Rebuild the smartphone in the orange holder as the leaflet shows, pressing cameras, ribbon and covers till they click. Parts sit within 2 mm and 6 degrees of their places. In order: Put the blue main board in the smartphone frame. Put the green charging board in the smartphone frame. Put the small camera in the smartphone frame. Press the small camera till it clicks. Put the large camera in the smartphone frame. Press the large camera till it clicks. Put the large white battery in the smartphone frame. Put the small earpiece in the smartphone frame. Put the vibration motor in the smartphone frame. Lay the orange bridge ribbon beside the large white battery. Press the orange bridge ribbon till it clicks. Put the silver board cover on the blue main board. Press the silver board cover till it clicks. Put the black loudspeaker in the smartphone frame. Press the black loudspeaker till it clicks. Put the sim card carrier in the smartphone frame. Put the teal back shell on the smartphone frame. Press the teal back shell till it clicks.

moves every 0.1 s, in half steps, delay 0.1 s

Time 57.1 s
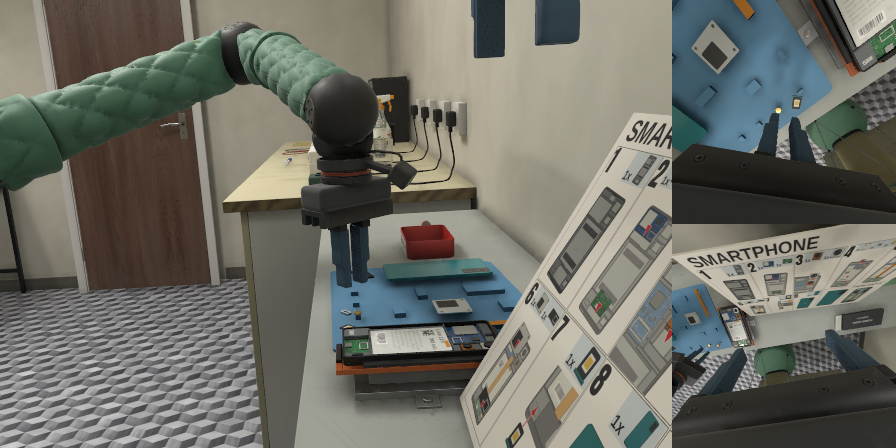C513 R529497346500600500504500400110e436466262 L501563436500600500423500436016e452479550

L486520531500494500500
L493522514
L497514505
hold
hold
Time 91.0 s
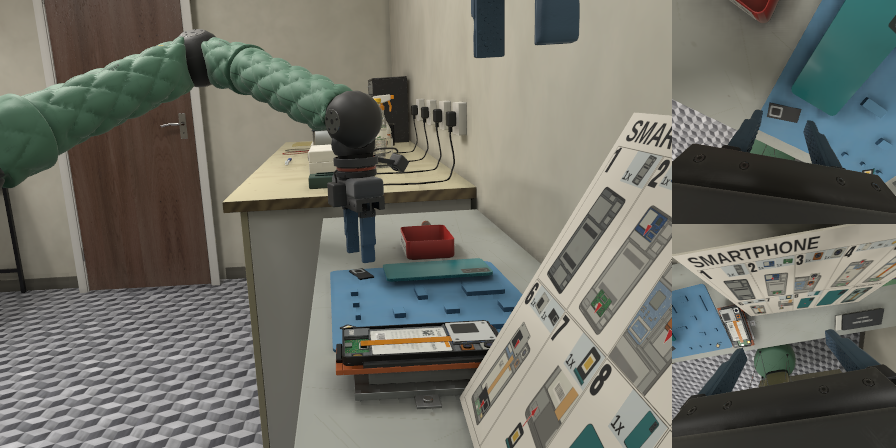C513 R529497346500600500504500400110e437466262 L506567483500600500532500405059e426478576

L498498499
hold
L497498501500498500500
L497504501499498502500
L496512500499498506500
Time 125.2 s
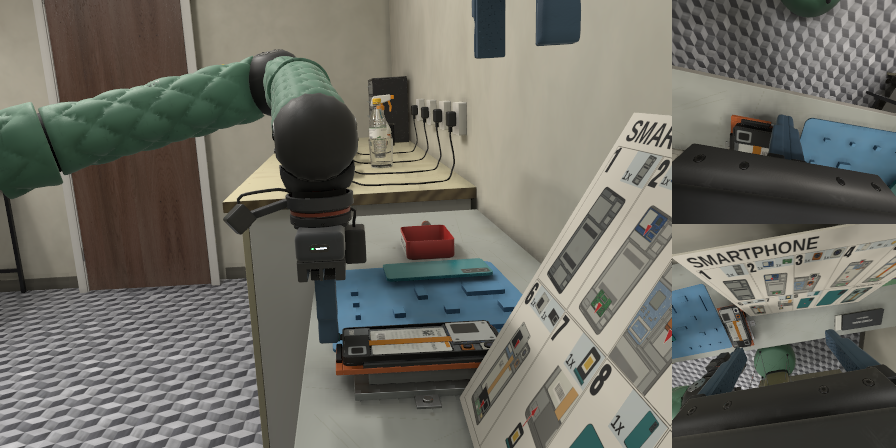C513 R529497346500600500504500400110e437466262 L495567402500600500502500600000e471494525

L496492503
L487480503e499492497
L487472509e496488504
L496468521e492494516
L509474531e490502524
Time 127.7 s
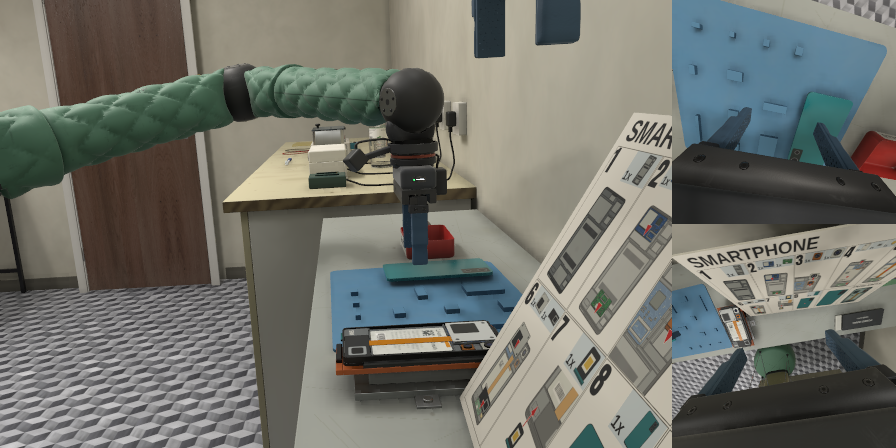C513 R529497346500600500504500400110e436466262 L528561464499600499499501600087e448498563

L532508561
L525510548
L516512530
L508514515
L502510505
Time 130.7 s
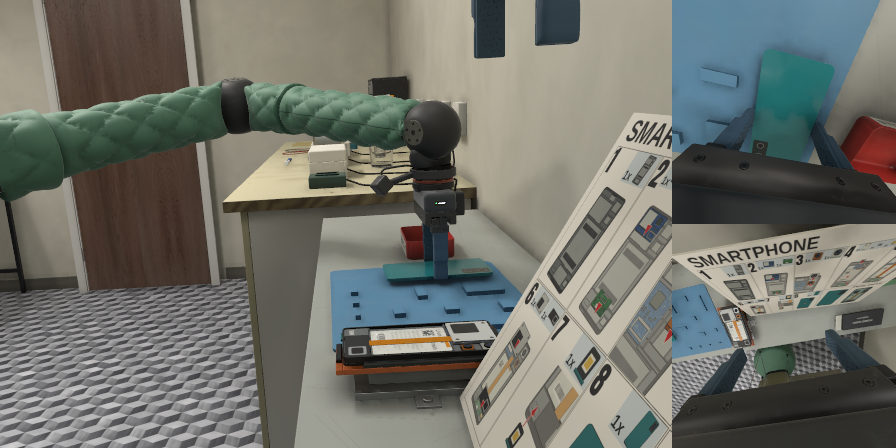C513 R529497346500600500504500400110e436466262 L535572477500600500498500600079e446503566

L489446459
L483450427e536478455
L481464405e544478444
L478480401e545488442
L475490398e548494437
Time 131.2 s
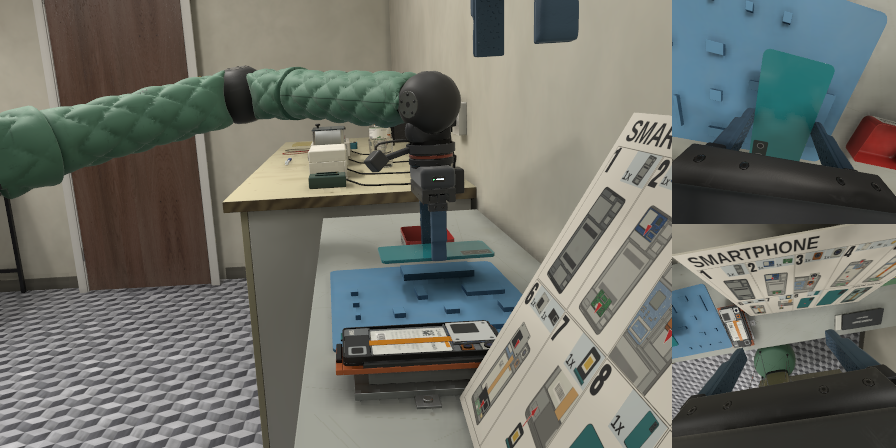C513 R529497346500600500504500400110e436466262 L532561460500600500498500600079e453497557

L475492398500502500500e550498433
L477494399e549502430
L477496399e549504426
L475498398500502500500e545500424
L475498398e543500423
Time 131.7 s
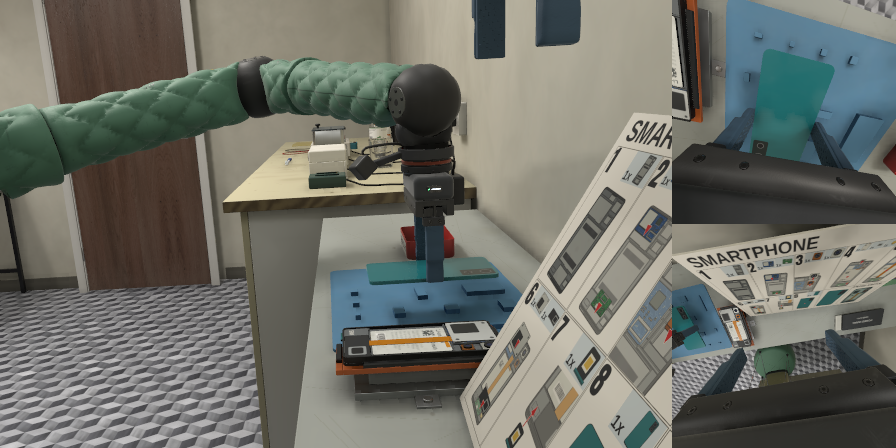C513 R529497346500600500504500400110e436466262 L526560433500600501499499600079e464494540

L475498398e542504421
L477496403e538508425
L478500410497502501500e534506423
L480502420
L483502436
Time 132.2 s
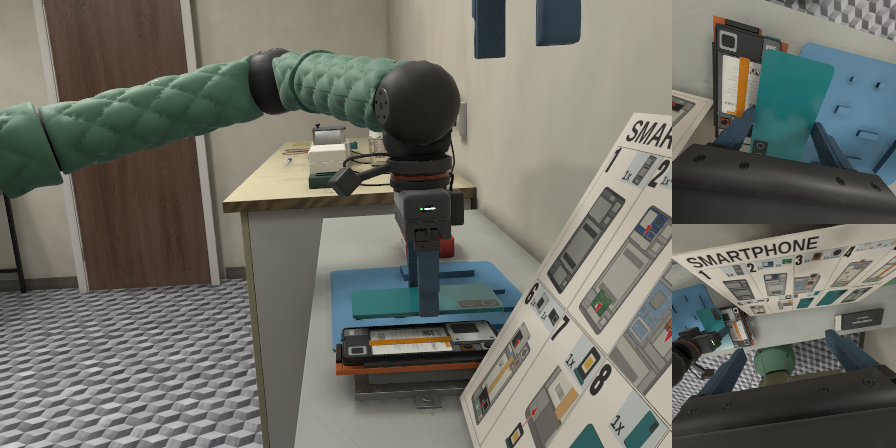C513 R529497346500600500504500400110e437466262 L520561406499600500500500600079e472493521

L486504448
L490508466
L493510478
hold
hold
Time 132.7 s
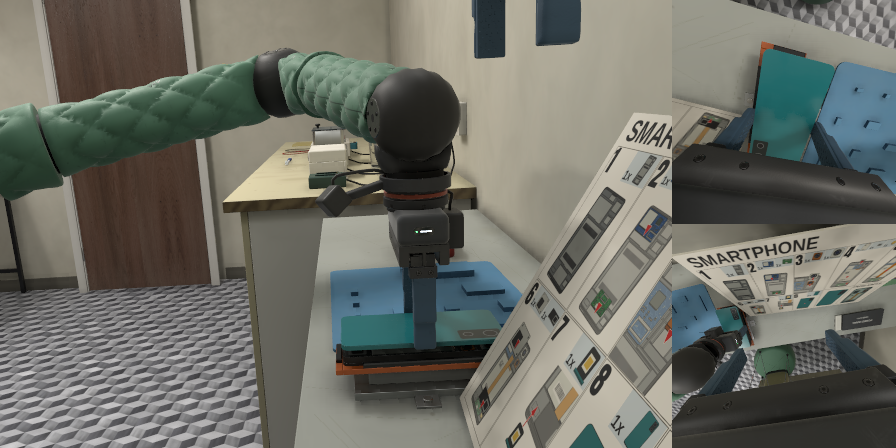C513 R529497346500600500504500400110e437466262 L518563395499600500500500600079e475495514

L497496501
L497498501
hold
hold
L496502503501500498500
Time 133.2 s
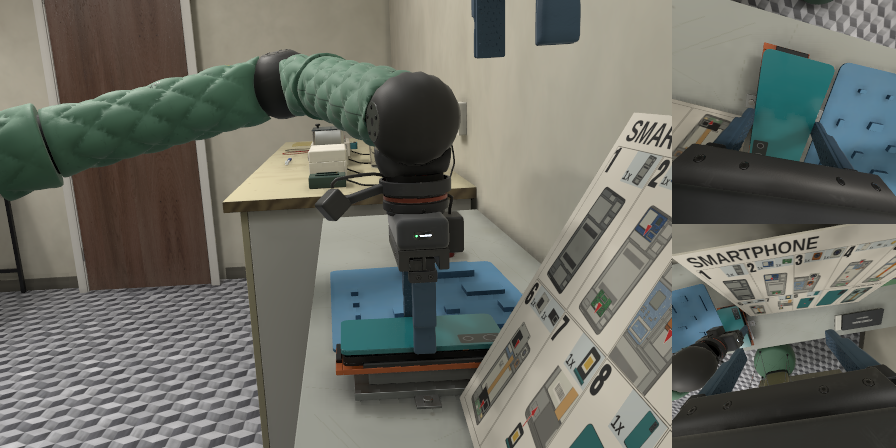C513 R529497346500600500504500400110e436466262 L518564395499600500500500600079e475495513

L496506503
hold
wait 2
L499498502500500500506
hold
hold
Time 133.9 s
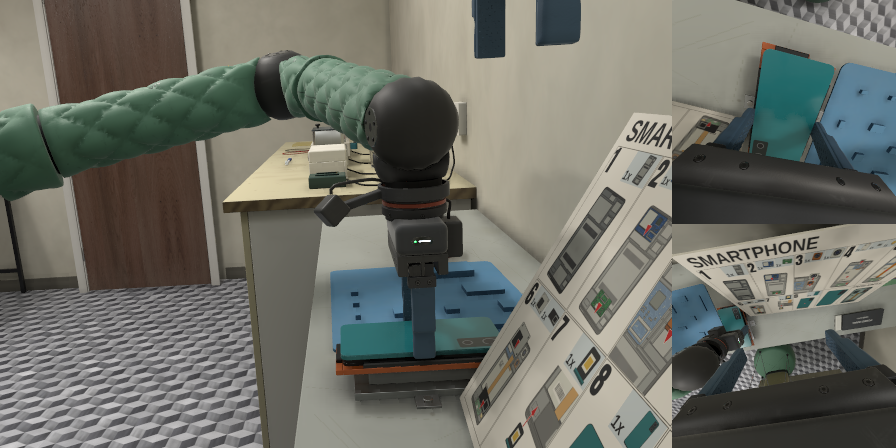C513 R529497346500600500504500400110e436466262 L518565395500600500500500600079e475496513

hold
L497492501
L497486501e502496492
L496486503
L496490503
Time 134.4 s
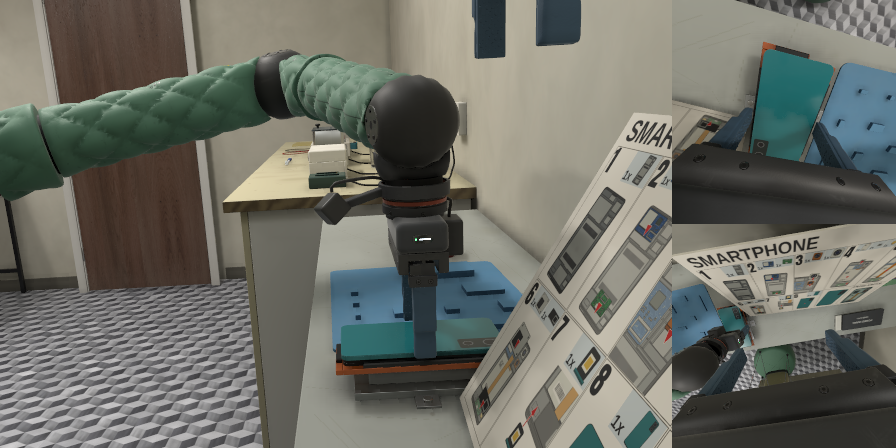C513 R529497346500600500504500400110e436466262 L518563395500600500500500600085e475494513

hold
hold
hold
L497498501498500499460
L497498501498500499460
L499496502500500500460
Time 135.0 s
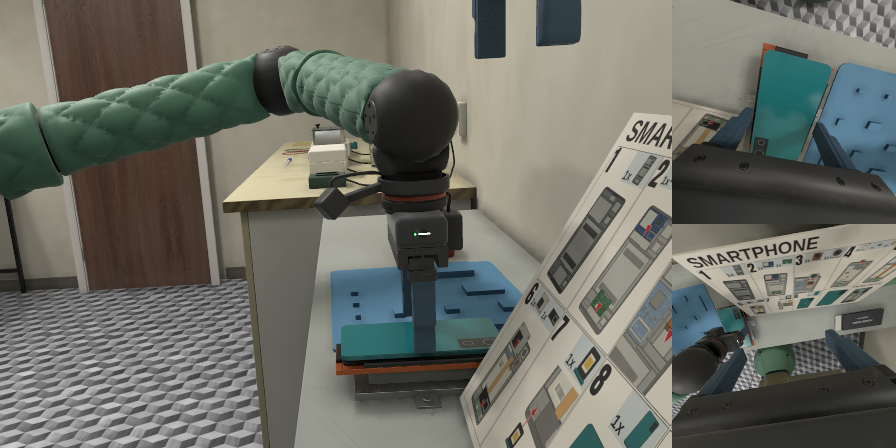C513 R529497346500600500504500400110e437466262 L518563395500600500500500600066e475494514

L499496502500500500465
hold
hold
L496502503
L497510501
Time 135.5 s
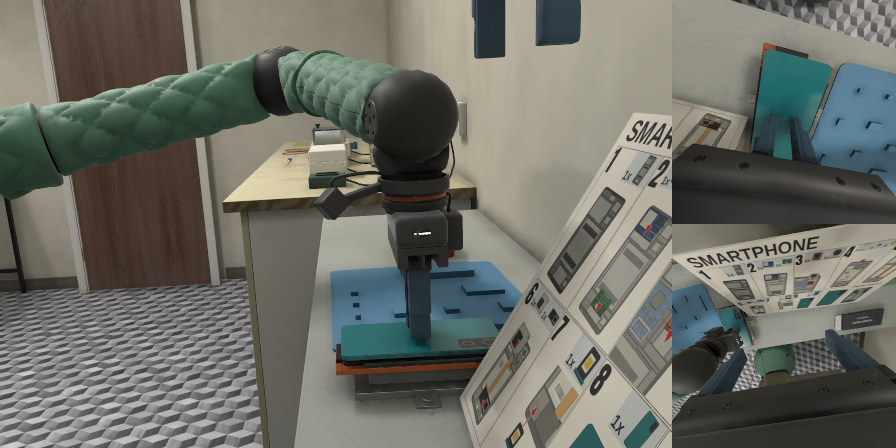C513 R529497346500600500504500400110e436466262 L518563395500600500500500600020e475494514

L499514502
L499518502
L499526502
L499532502
L502534501
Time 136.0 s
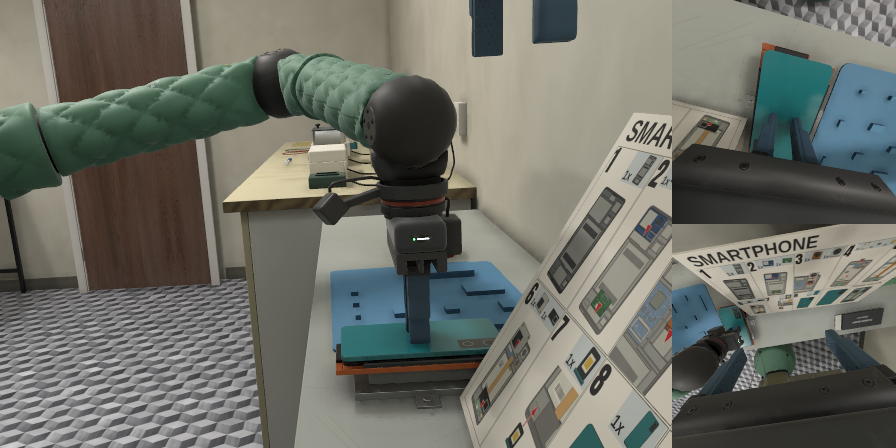C513 R528497346500600500504500400110e437466262 L518565395501600500500500600020e475495514

hold
L502522501
L502500501
L493482501e500494496
L479468501e496486503
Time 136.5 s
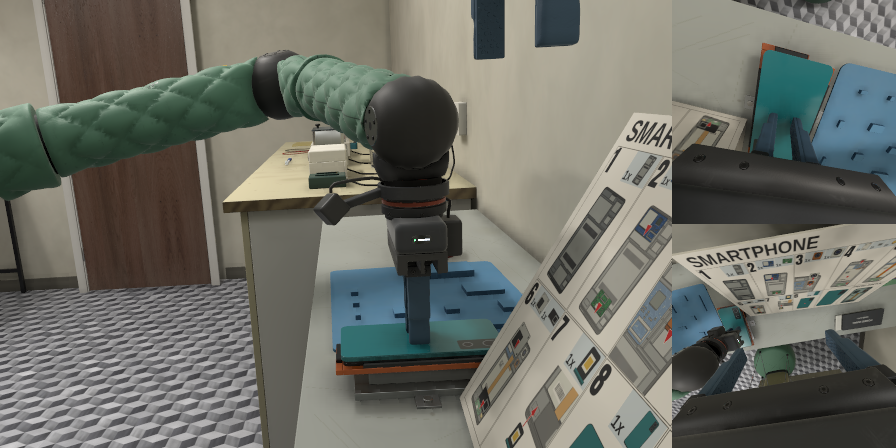C513 R529498346500600500504500400110e437466262 L518564395499600500500500600020e475495513

L463462502e496484504
L458478503e498494504
L469492504
L486498502
hold
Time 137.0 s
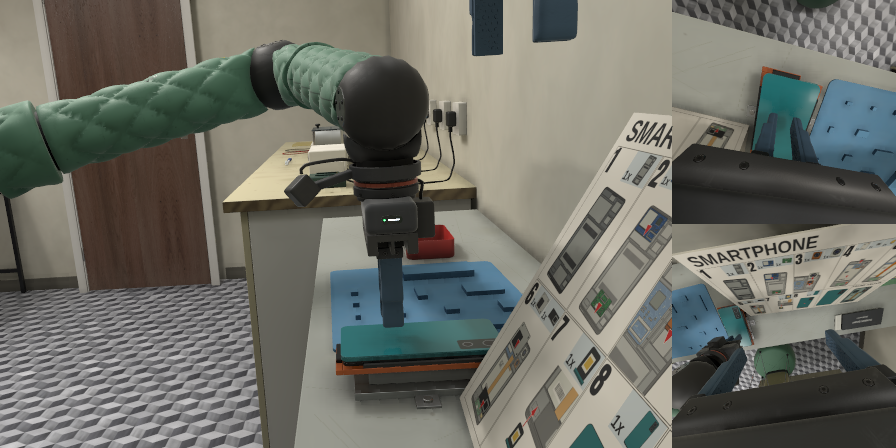C513 R528497346500600500504500400110e436466262 L510560395500600500500500600020e474491516

hold
hold
L492472503500500500540
L487448503500500500540
L486426502500500500540e494472495
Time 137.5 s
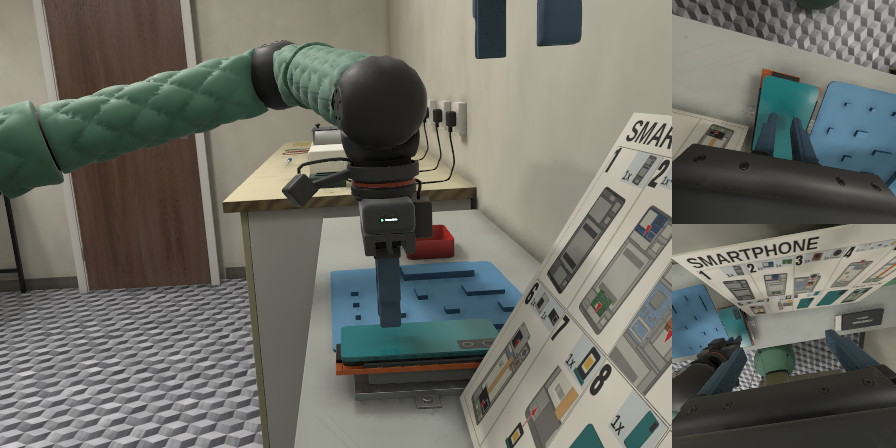C513 R529497346500600500504500400110e436466262 L510556395500600500500500600035e473489516

L484416501500500500540e492466494
L484416501500500500540e492466494
L484426501500500500525
L487442503
L490456502
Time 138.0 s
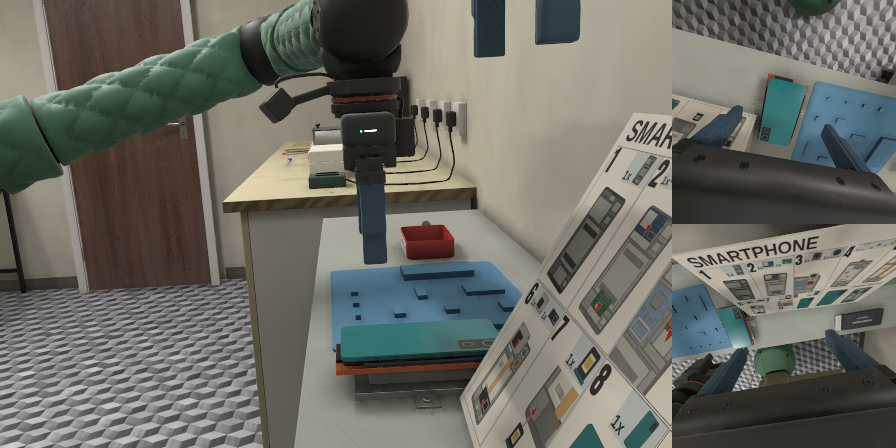C513 R529497346500600500504500400110e437466262 L506536395500600500500500600110e470479516

L495474502
hold
hold
hold
hold
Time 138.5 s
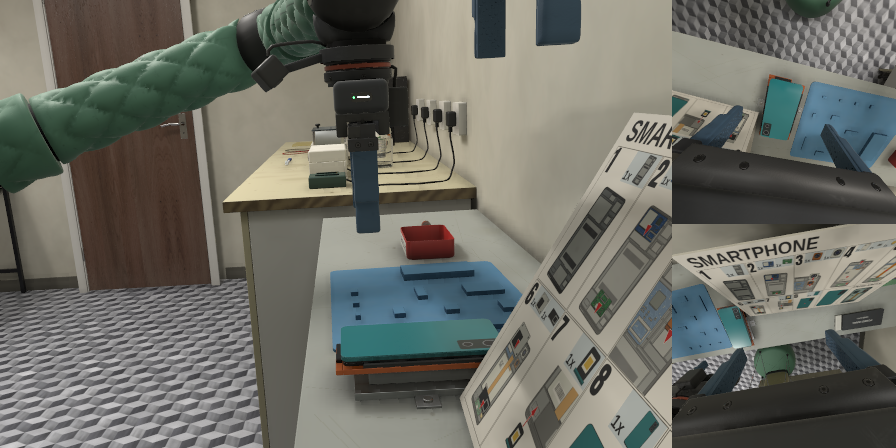C513 R529497346500600500504500400110e437466262 L506532395500600500500500600110e469478516

L496496503
hold
hold
L497498501
hold
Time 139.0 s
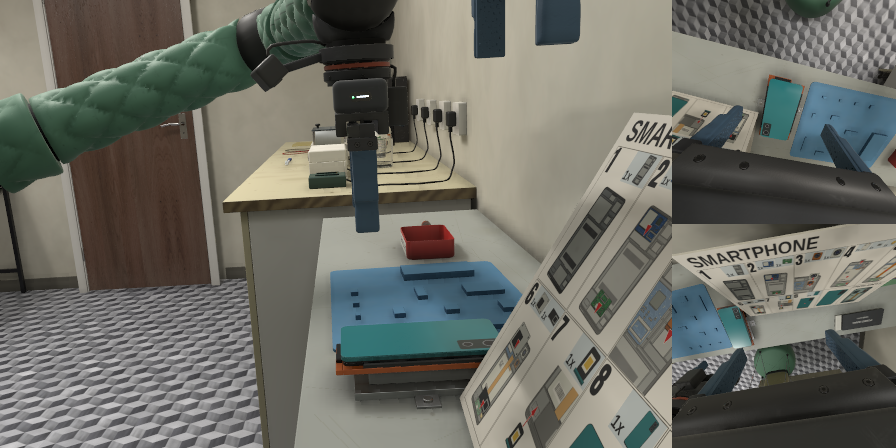C513 R529497346500600500504500400110e437466262 L506532395500600500500500600110e469478516

done
